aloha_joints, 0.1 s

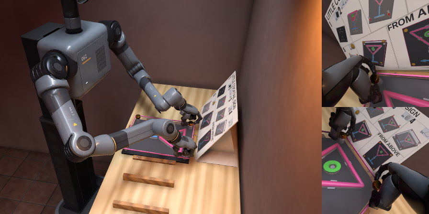R joints 39 36 -68 97 26 -50 43, 555 -5 36, 0 -1 -100, 83 56 -1, 14, tips 17 26 107, 26 69 108, 6 44 69, -13 40 61. L joints 10 29 -40 103 -8 -93 93, 514 214 37, -1 -2 -100, -65 -76 2, 16, tips 17 -23 107, 26 -68 108, 6 -44 68, -13 -40 60. Torso joints 784. Base. Camera 798 -936 1006, -29 75 -59, 93 37 1
[0.181, 0.503, -0.704, 1.805, -0.132, -1.629, 1.617, 0.17, 0.017, -0.023, 0.107, 0.026, -0.068, 0.108, 0.006, -0.044, 0.068, -0.013, -0.040, 0.060, 0.681, 0.633, -1.193, 1.689, 0.446, -0.865, 0.745, 0.15, 0.017, 0.026, 0.107, 0.026, 0.069, 0.108, 0.006, 0.044, 0.069, -0.013, 0.040, 0.061, 0.784, 0.000, 0.000, 0.000]

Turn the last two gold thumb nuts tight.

[0.248, 0.324, -0.648, 1.646, -0.204, -1.863, 1.853, 0.10, 0.018, -0.027, 0.107, 0.026, -0.064, 0.109, 0.006, -0.043, 0.075, -0.013, -0.040, 0.067, 0.858, 0.720, -1.315, 1.651, 0.931, -0.649, 0.224, 0.09, 0.017, 0.029, 0.108, 0.025, 0.065, 0.109, 0.006, 0.044, 0.075, -0.013, 0.041, 0.067, 0.785, 0.000, 0.000, 0.000]
